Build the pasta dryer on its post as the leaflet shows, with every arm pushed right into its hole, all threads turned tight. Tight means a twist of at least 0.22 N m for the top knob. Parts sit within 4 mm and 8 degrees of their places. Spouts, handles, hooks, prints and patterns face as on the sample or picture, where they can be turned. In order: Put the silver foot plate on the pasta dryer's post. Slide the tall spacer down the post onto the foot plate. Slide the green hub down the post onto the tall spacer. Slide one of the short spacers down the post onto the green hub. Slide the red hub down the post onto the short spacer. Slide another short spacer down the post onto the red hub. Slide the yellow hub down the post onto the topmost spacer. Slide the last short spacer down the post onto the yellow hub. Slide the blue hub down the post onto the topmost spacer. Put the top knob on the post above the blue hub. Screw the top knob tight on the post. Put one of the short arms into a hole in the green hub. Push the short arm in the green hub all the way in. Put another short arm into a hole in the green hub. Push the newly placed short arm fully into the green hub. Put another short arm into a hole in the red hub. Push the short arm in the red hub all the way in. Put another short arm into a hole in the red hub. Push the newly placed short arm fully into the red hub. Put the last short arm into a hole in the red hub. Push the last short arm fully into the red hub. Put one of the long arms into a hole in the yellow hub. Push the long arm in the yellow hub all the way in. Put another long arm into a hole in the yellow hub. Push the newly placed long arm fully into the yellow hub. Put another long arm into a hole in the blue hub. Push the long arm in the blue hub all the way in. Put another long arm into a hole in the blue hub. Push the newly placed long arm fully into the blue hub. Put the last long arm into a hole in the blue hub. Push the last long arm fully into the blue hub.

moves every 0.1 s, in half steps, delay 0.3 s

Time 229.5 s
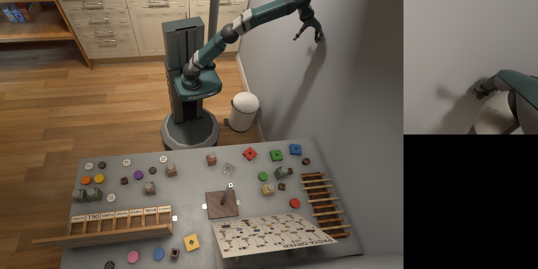C559 R649683510500600501600500497096t515488623i521606624m504606625e544677508

hold
R492504490499502498500
R479510478499504498500
R459518460500508496500
R446526444499512492500
R436534433498514490500
R429536427498516490500
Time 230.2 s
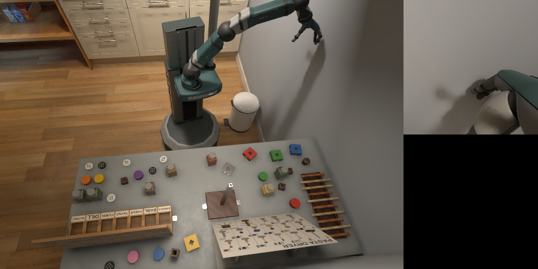C559 R646684507501600501600499495096t515488623i521606624m504606625e539674508

R427540423499516492500
R427540423497518493500
R427540421497518493500
R427540421497520493500
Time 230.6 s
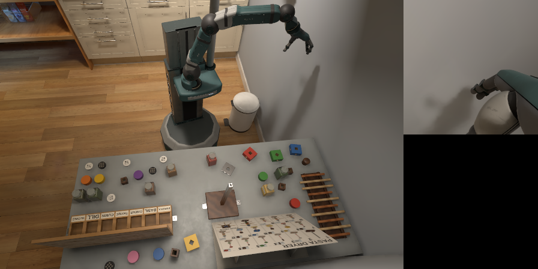C559 R633691493508600500598492485096t515488623i521606624m504606625e517664507

R427540421496520491500
R427540421496520491500
R430536424495520493500
R437532430496520495500
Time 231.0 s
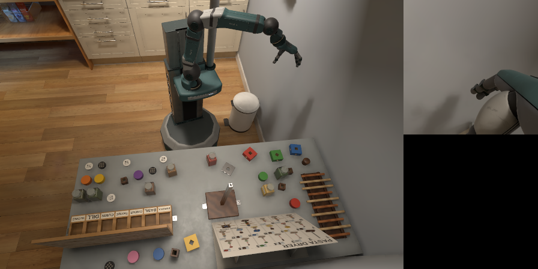C559 R619699478514599497595485472096t515488623i521606624m504606625e500660508

R448528443496516495500
R459522456497512497500
R473514470497508499500
hold
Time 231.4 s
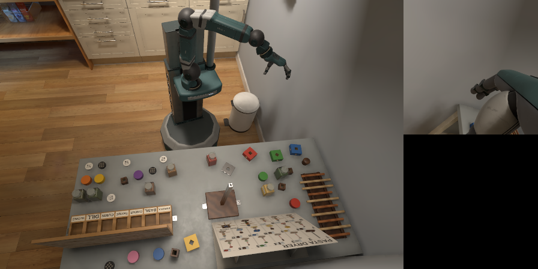C559 R606706464519598492589479460096t515488623i521606624m504606625e488660512

hold
R499498498
hold
hold
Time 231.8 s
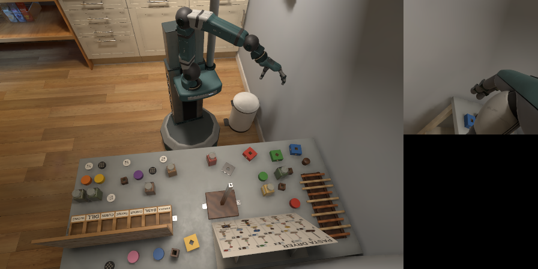C559 R601709459520597490587478456096t515488623i521606624m504606625e485661514

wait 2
R500502500e500494500
Re500488500
Re500484500
Re500482500
Re502478499
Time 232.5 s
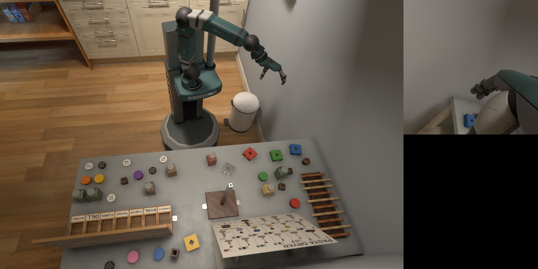C559 R601709459520597490587478456096t515488623i521606624m504606625e485660514

Re502472499
Re502468499
Re504466499
Re506464498
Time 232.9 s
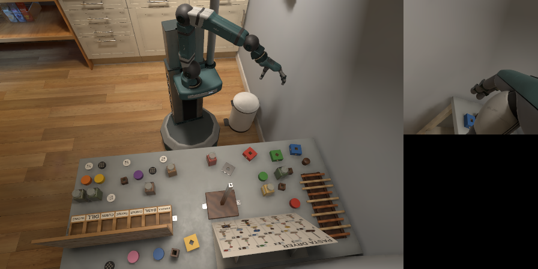C559 R601709459520597490587478456096t515488623i521606624m504606625e485657513

Re506460498
Re507458497
Re509456496
Re509456495
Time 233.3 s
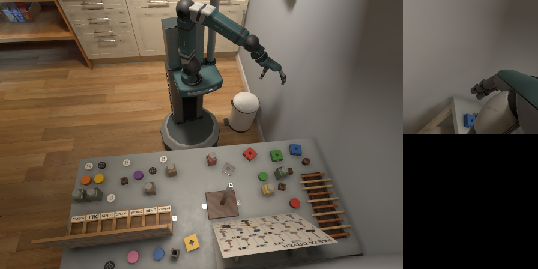C559 R601709459520597490587478456096t515488623i521606624m504606625e486650513

Re510456494
Re512456493
Re514456492
Re514456492
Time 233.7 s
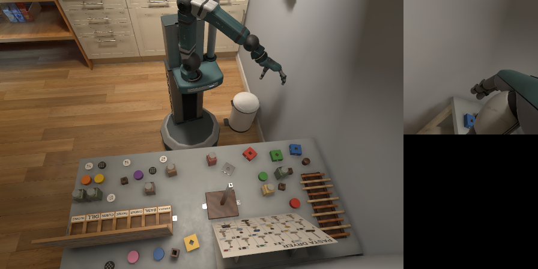C559 R601709459520597490587478456096t515488623i521606624m504606625e488641512

Re516456492
Re518456491
Re518456491
Re520456490
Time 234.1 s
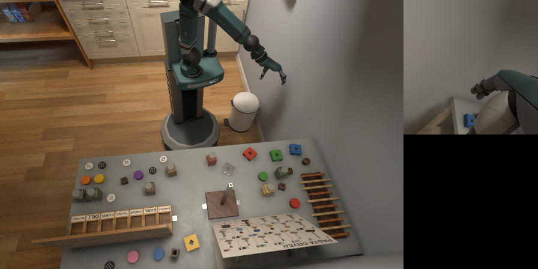C559 R601709459520597490587478456096t515488623i521606624m504606625e491632511

Re522456490
Re522456490
Re524458489
Re524458489
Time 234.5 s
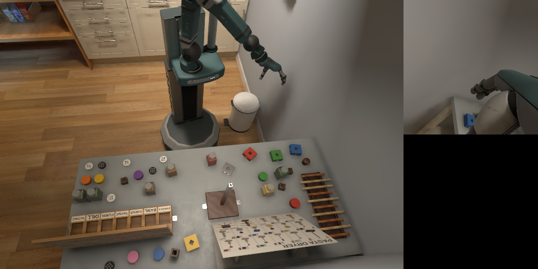C559 R601709459520597490587478456096t515488623i521606624m504606625e495623509

Re525458488
Re524464489
Re518472491
Re514478492
